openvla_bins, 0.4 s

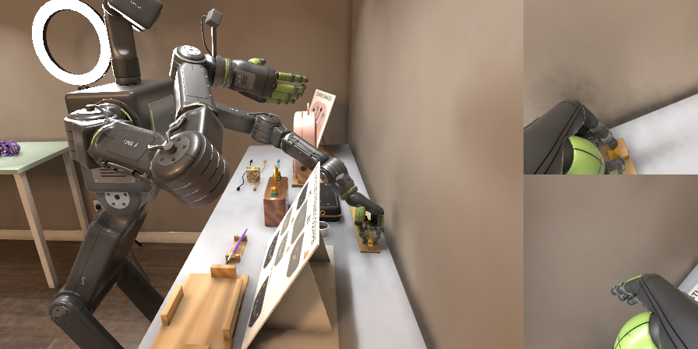R 46 -236 820, 56 -30 77, 78 50 -37, 96, tips 15 -12 123, 21 106 124, 4 106 125, -13 107 122, -28 104 102. L 310 184 1013, 0 100 -4, -99 1 13, 4, tips 15 -32 125, 16 -60 126, 6 -43 74, -10 -40 66, -21 -40 59. Base. Camera 577, -5 -94 -35

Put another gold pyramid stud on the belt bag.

128 128 128 128 128 128 255 128 128 128 128 128 128 128 128 128 128 128 128 128 128 128 128 126 128 128 128 128 0 129 120 125 129 135 125 128 128 126 128 128 126 128 128 127 128 128 128
